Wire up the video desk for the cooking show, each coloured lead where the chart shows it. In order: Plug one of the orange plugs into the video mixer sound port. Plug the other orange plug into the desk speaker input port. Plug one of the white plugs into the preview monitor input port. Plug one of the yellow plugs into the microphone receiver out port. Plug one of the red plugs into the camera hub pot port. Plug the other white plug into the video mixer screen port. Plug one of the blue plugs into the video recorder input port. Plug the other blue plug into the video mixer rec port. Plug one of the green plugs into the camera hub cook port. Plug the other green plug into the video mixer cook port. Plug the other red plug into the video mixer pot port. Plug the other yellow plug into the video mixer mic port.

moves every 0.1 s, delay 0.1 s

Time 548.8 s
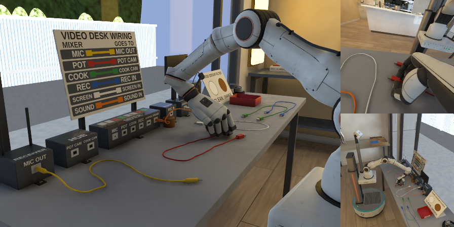C514 R553594532532591528566501425001t525550654i526581656m509562595r486558584l470558576e559497458

R500483499m500500496l500501497
R497469498501496500500
R492459496501490500500t502517493i503483491m500501497r500502498l500501498
R485457493500485500500t502515494i503485492m500502498
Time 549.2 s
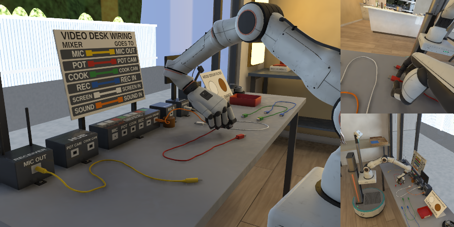C514 R552585532530590530569501428001t525550654i526581656m509562591r486558581l469559573e560493456

R478459490500483500500t502517492i503483490
R473465487500482500500t502519491i504481489r500502499
R469469486500482500500
R467472485500482500500
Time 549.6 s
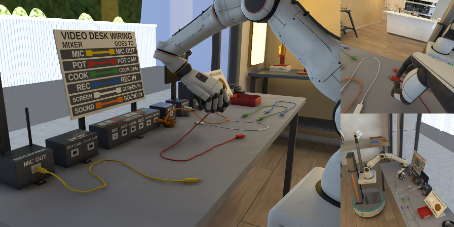C514 R541569527520591537586502449002t525550654i526582657m509564589r486561579l469560572e560480445

R467473485500482499500
R466473484500482499500
R466476483500482500500
R466478480500482501500
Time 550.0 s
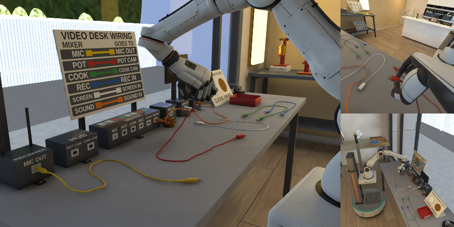C514 R526557521510591541597501474002t525550654i526582657m509564589r486561579l469560572e559474434

R467482476500482500500
R467487473500482500500
R467491471500481500500
R468494470500481500500
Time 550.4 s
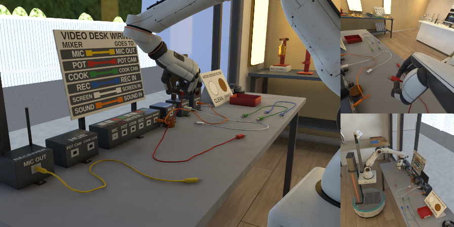C514 R512551512500591542600501498002t525550654i526582657m509564589r486561579l469560572e559468424

R469497467500482501500
R470499467500482501500
R470499467500481500500
R470499467500482500500
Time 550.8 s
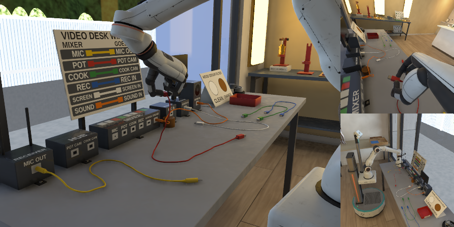C514 R495550496487590541595500530002t525550654i526582657m509564589r486561579l469560572e561464415

R470500467499482501500
R471503468499481501500
R472506468500481501500
R473511468500482500500
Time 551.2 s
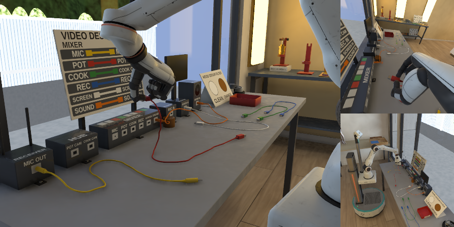C514 R482550484478590536585500552002t524550654i526582657m509564589r486561579l469560572e562462408

R473515468499481500500
R474519469499481501500
R476521470499481501500
R478523472499481501500
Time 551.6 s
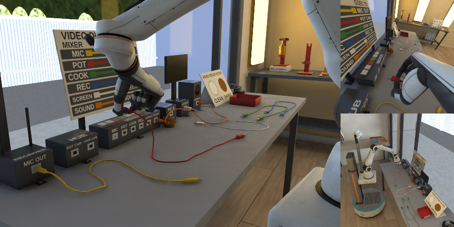C514 R468559468468591528565499576002t524550654i526582657m509564589r486561579l469560572e562462403

R478525473499481501500
R478526473499481501500
R478527474499481501500
R478527477499483501500
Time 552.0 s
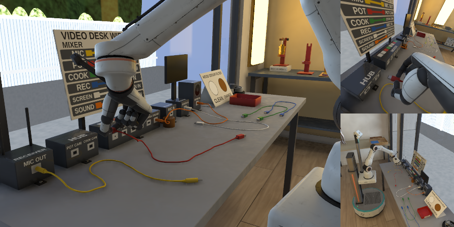C514 R457570455462591518541499591002t524550654i526582657m509564589r486561579l469560572e560462400

R480527484499486501500
R484525491499490501500
R489521498
R494514502500499501500
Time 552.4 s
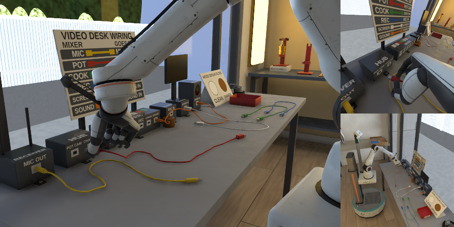C514 R448582448459591510524500597002t524550654i526582657m509564589r486561579l469560572e554466399

hold
Rt503517492i504483490
Rt502512495i502487493m500500499r499501499l500500499
Rt502507497i500491495
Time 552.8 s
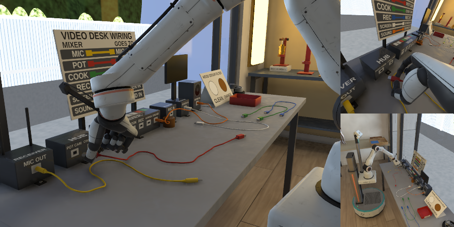C514 R447584448459590510523500597001t525551654i530581657m509564589r486561579l469560572e552467400

hold
Rl501500500
Rm500500501l501500501
R500499500500501500500
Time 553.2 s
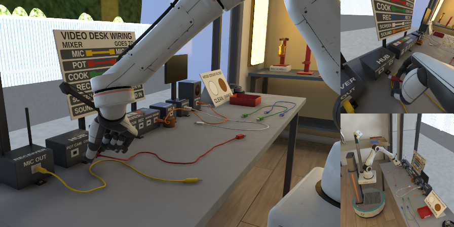C514 R447584449459590510523500597002t525550654i526581657m509564588r485562578l468560571e552467400

R498500500500505500500
R496501500500510500500r500499500
R494502501501513500500
R493501502501515500500t502511496i502489494
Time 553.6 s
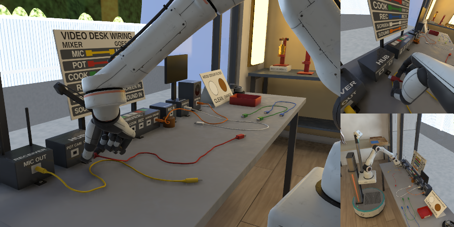C514 R445585449460590514533500594002t525550654i526581657m509564589r485562579l468560572e549470399

R492502501501517500500t501513495i502487493
R492502501501516500500t502515494i503485492
R492502501501515500500t502517492i503484490
R493500502501513501500t503519491i504482489
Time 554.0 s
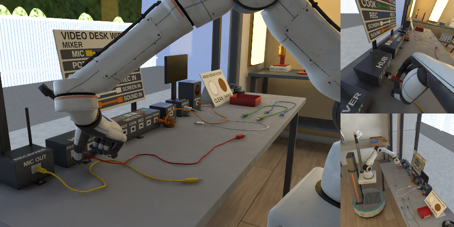C514 R442586450465590525555499584002t525550654i527581657m509564589r485561579l468560572e539478398

R494500503500509501500i503481489
R495500503500505500500t502517492
Rt502514493i492486491
R500499501t503515493i498484491
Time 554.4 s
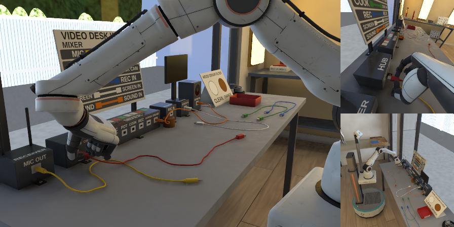C514 R439586451468590529565498576001t525550654i529581657m509564589r485561579l468560572e533485398

Rt504516492i502484490
Rt503512495i503488494m500500499r500501499l501500500
Rt502508497i501492496
hold
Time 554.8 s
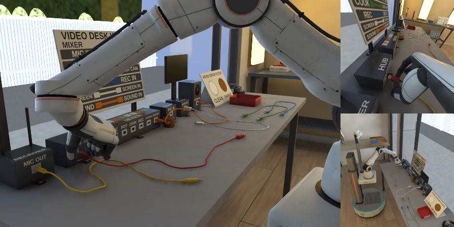C514 R439586451468590529565498576002t526550654i528581656m509564588r485562579l468560572e533485399

hold
Rm500500501
hold
R500499500500499500500
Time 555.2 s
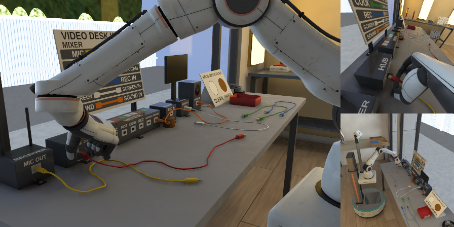C514 R439586451468590529564498576002t526549655i526581656m509564588r486562579l469560572e533485399

R498498501500496500500
R497498502499494500500
R498498502499496500500
R498498502
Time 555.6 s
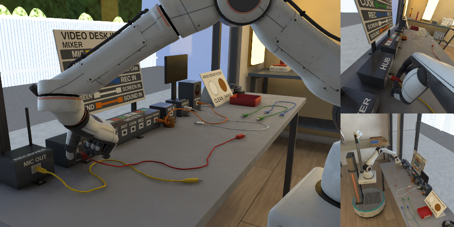C514 R438586452467590526560499580002t526549655i526581656m509564589r486562579l469560572e534484399

R498499502
R498499502
R498499502
R498499502t501510496i502491495r500499500
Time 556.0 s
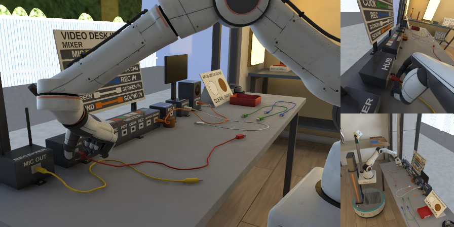C514 R436586452467591526560499580002t526549655i526581656m509564589r486562579l469560572e533485399

Rt501512495i502489494
Rt502513494i502487493
Rt503515493i503485492
Rt503517492i503484491
Rt503519491i504482490
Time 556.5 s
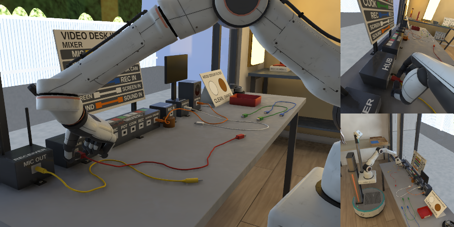C514 R436586453466590526560499580002t525550654i526581656m509564589r486561579l469560572e533485399

R498498502
R497498502i502482489
R495498501i496481488
R494498501
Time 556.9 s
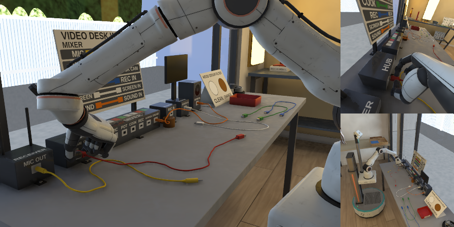C514 R436586454467591526560499580000t525551654i533581657m509564589r486561579l469560572e533485400

R495499501
R494498502501498500500
R492498502
R492498502t503517492i498482490
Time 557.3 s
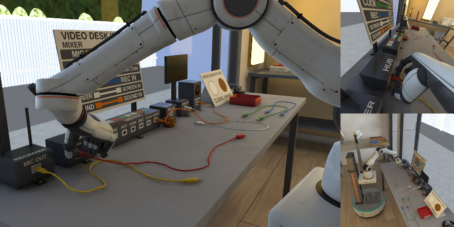C514 R436586454467590527560499580000t524552653i532582657m509564589r486561579l469560572e532486400

R491498503
R491498503
R491499503
R490499503
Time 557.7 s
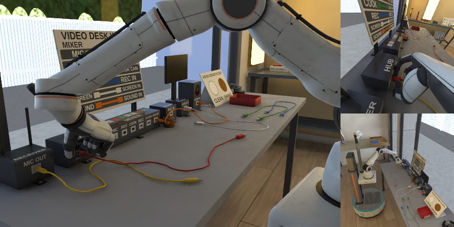C514 R435586454467590527561499580000t521553653i539582657m509564589r486561579l469560572e532487400

R489499504
R488499504
hold
R500500501500500500500
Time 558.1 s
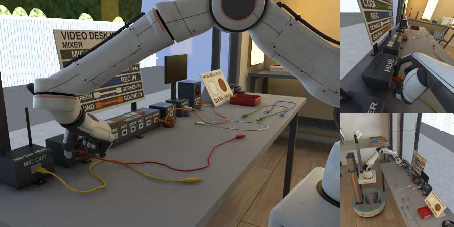C514 R435586455466590527562499579000t520553652i538581657m509564589r486561579l469560572e531487400

hold
hold
Ri490484490
hold
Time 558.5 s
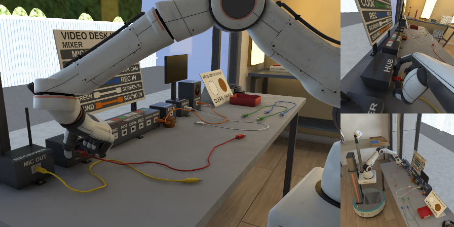C514 R435586454466590527563500578000t521552653i539581657m509564589r486561579l469560572e531487400

hold
Rt507517492i502480489
hold
R501500500500501499500
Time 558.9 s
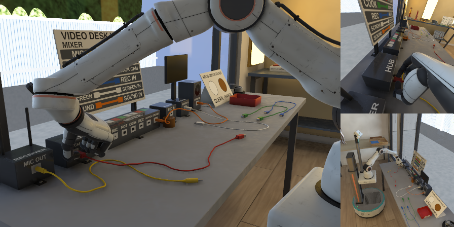C514 R434586455466590527562499579001t519551653i525582657m509564589r486561579l469560572e531487400

R500500500499503499500t506518491i504480488
R498500500499504498500
R497500501499504498500
R496499501499503499500t504517492i500482489
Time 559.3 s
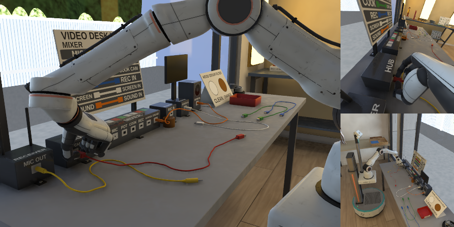C514 R434586455469591528564499576000t520551653i529581657m509564589r486561579l469560572e530489400

hold
Ri503481488
R499500501500500500500
hold
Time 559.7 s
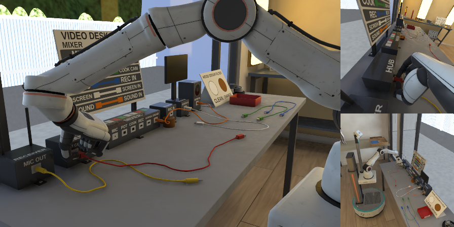C514 R434586455471592528567499574001t518551653i526582657m509564589r486561579l469560572e528492401

Rt504517492i504480487
R498500501501500501500
R497501501502499503500
R496501502503499505500t503516493i500482490
R496501502504499506500
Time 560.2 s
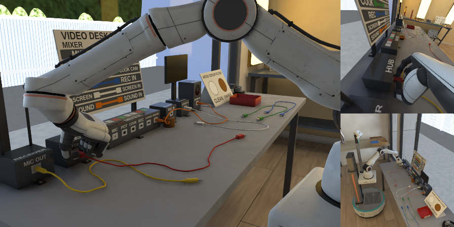C514 R434586455469590529567499574000t518552652i530581656m509564589r486561579l469560572e529491400

R496502502503500505500
Rt506515494i505479487
hold
hold
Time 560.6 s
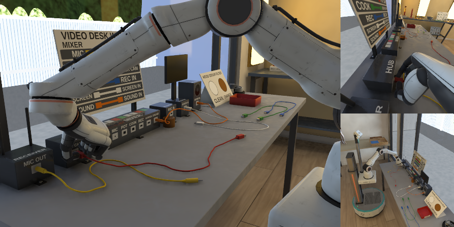C514 R433586456463587533567501574000t515552652i525582657m509564589r486561579l469560572e530489400

R496501501499501498500
R495501502498503496500
R494501502498504496500t504515494
R493501502498504497500t512517493i504481489
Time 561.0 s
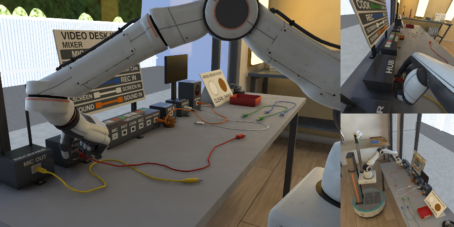C514 R433586456467589532569500572000t514552652i525582657m509564589r486561579l469560572e528492400

R494501502499502498500
hold
hold
R495500503498497498500
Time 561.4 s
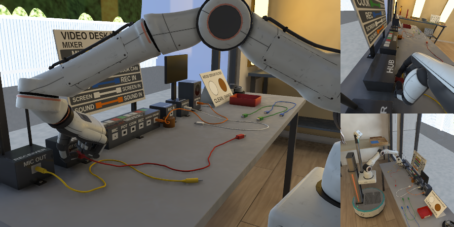C514 R432586456471590532572499569000t517552652i526583657m509564589r486561579l469560572e526496401

R495499504497495495500
R495498504496494494500
R495498504496494495500
R496499503498496497500
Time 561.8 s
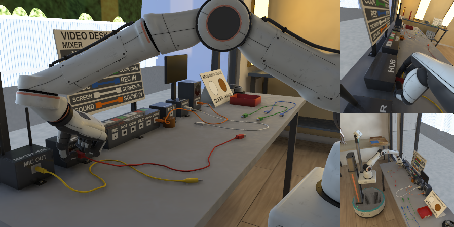C514 R432586456475593527568497573001t519551653i526582657m509564589r486561579l469560572e526496402

R498499502
hold
hold
R500499500
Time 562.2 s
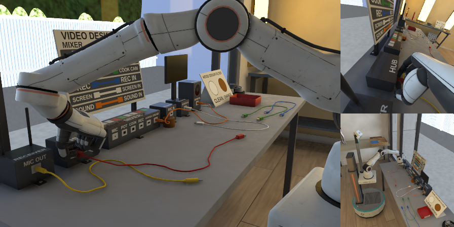C514 R432586456476594524565497576001t519551653i526582657m509564589r486561579l469560572e526496402

R502499499
R504499498
R505499497
Rt506516493i503483491
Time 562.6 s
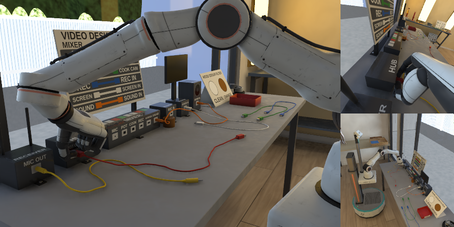C514 R432586456476594524565497576001t521551653i526582657m509564589r486561579l469560572e526495402

Rt505518491i503482489
hold
hold
R502500499t503513494i503487493
R501500500t501504498i501496498
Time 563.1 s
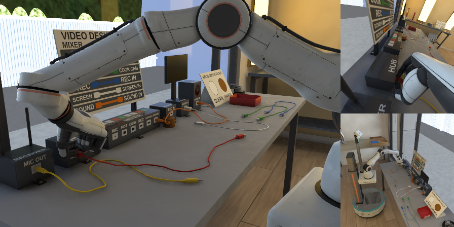C514 R432585456476594524565497576002t521550654i526582657m509564589r486561579l469560572e526495402

Rt500499500i500501500
Rt500498500
R501499500t500498500i499502500
Rt500497500i499502500
Rt501495500i499506499m500499503r500499502l500499502
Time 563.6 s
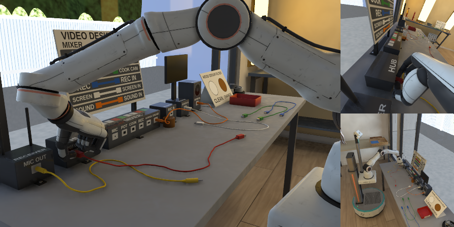C514 R432586456476594524565497576005t521548654i525584657m509564589r486561579l469560572e526495402

Rt502496501m500498509r500498506l500499504
R501499501t502498501m500497511r500498505l501497508
Rt502500501m500499510r500498509l501498505
Rm500500507r500500506
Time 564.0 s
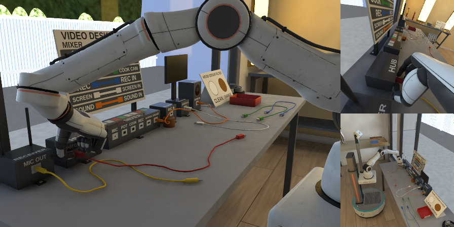C514 R432586456476594524565497576011t523544654i525590656m509561599r486559585l469557578e526495402

Rt502501500m500500503r500501505l501498504
R503495499t502495500i499504500m500500503r500500503
R506488497l501499504
R513481495t502494500r500499502
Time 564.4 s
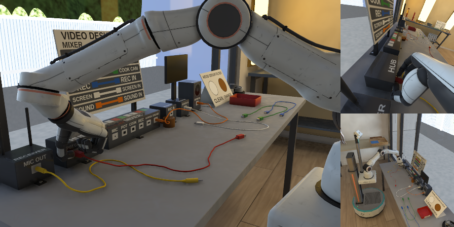C514 R433585455476594524565497576014t524542654i524592656m509561604r486559592l470555582e526495402

R522477494499498499500t500498500r500499502l500501502
R529479494499497499500t499500500
R532484496499497499500
R531491497500497499500
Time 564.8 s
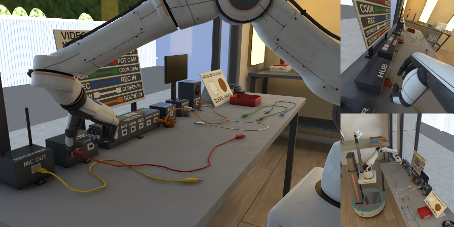C514 R443576453475594523562497578018t524539654i524594656m509561605r486557594l469555584e535483400

R528495498500497499500t500501500l501500500
R520497499
hold
hold
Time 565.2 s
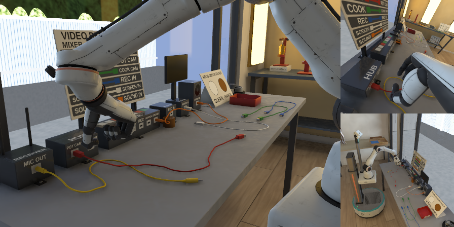C514 R452575452475594522559497580017t524540654i524594656m509561605r486557594l470556585e544473400

R501500500
hold
B500497500
B502489500
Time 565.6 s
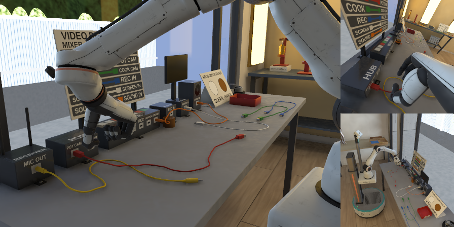C514 R453575452476594522560497580017t524540654i524594656m509561605r486557594l470556585e544473400

B504478500
B507467500
B509457499
B511449499
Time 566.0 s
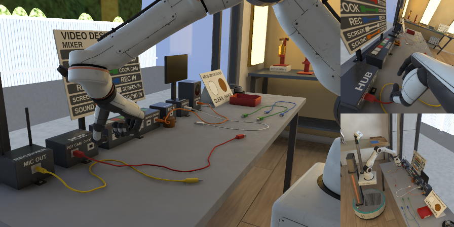C514 R458575462476594522560496580017t524540654i524594656m509561605r486557594l470556585e549473407

B512443500
B513438500
B513436499
B513436499
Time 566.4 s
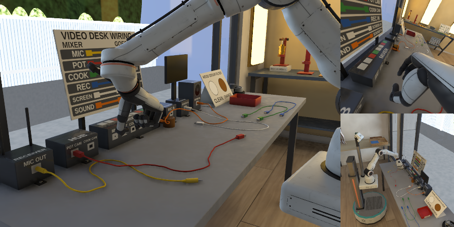C514 R472575484476594522560497580017t524540654i524594656m509561605r486557594l470556585e561473429

B512440499
B511444500
B510451500
B509458499
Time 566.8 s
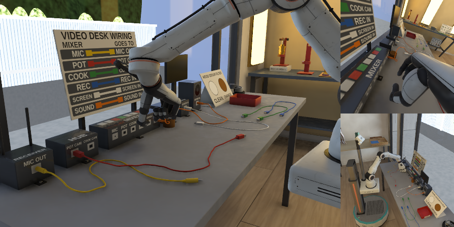C514 R485575507476595522560497580017t524540654i524594656m509561605r486557594l470556585e575473452

B507468499
B504480500
R501499499500500500500 B501492500
hold
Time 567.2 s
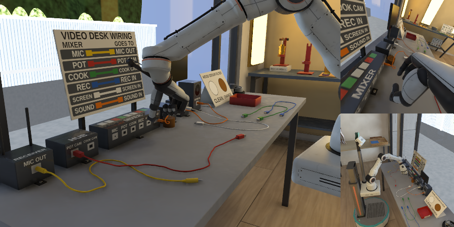C514 R492575518476595522560497580017t524540654i524594656m509561605r486557594l470556585e583473465

hold
hold
hold
R512498499
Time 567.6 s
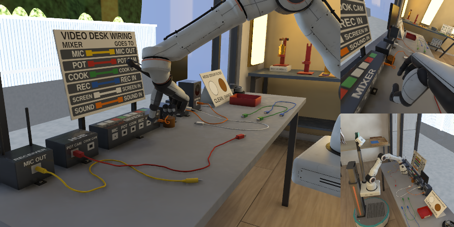C514 R492575518476595522560497580017t524540654i524594656m509561605r486557594l470556585e583473465

R524498498
R536497498500498500500
R545497500499496500500
R550497506499494500500
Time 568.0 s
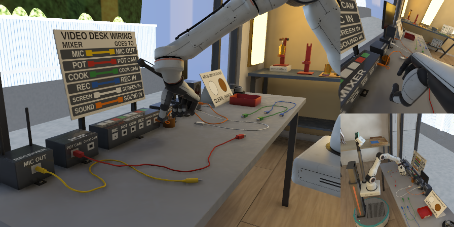C514 R503575517475595521558497581017t524540654i524594656m509561605r486557594l470556585e590468464

R548498513499494499500
R543498523499494498500
R537498532499494498500
R533499538499495499500
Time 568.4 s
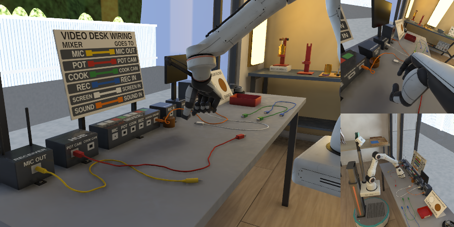C514 R522575524474595517550498587017t524540654i524594656m509561605r486557594l470556585e607458465

R531499541499495499500
R529498542500494499500
R529498542500494499500
R528501542500495499500
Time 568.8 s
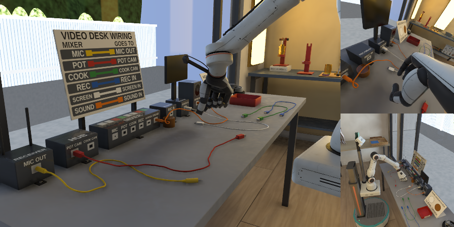C514 R535575541473595513541499591017t524540654i524594656m509561605r486557594l470556585e618455468

R526504542500495499500
R520511537500496499500
R514518529500497499500
R506520517
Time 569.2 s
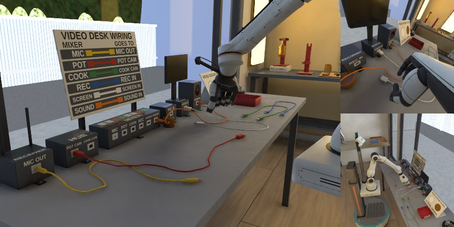C514 R545578558474596508534501594017t524540654i524594656m509561605r486557594l470556585e622454472

R499517507501500500500
R497509501
R499503500
hold
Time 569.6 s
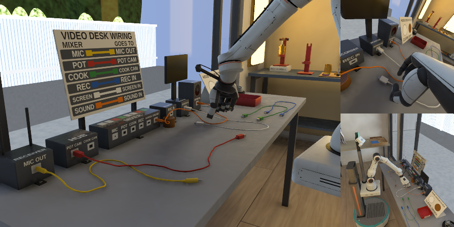C514 R545585561474596508533501595017t524540654i524594656m509561605r486557594l470556585e617456477

hold
R494502502499502496500
R486506504497504492500
R480510504496505489500
